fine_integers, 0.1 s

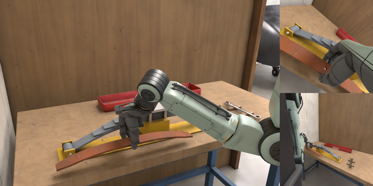R 525 75 73, 0 0 -100, 85 -52 0, 39, tips 20 26 149, 31 84 150, 8 84 150, -14 52 67. Base. Camera 85 653 516, 53 -77 -35, -82 -57 0
52456,7510,7262,27386,15361,-23,3888,1952,2606,14854,3108,8386,15030,820,8422,15001,-1365,5200,6706,0,0,0

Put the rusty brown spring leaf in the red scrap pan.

52450,7508,7840,27388,15356,-22,2419,2180,5547,14015,2903,6751,14578,743,6878,14417,-1362,5215,6686,5,0,-6
